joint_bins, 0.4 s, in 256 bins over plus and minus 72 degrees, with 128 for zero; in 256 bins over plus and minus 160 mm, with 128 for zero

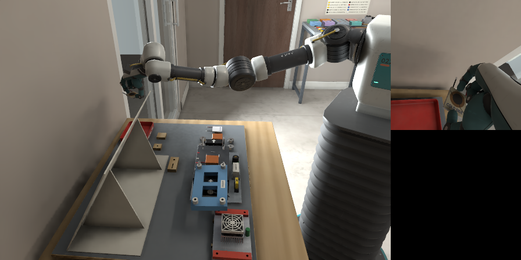R joints 58 50 40 -8 -75 52, 428 -796 1004, 0 -13 -99, 2 -99 13, 22, tips 17 21 107, 18 71 108, 6 45 63, -10 43 56, -22 42 51. Torso joints 320. Base. Camera 1073 49 1466, -66 -54 -52, -62 78 -2

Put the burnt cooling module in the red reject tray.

125 131 135 133 125 129 17 128 128 128 128 128 128 128 128 128 128 128 128 128 128 128 101 128 128 128
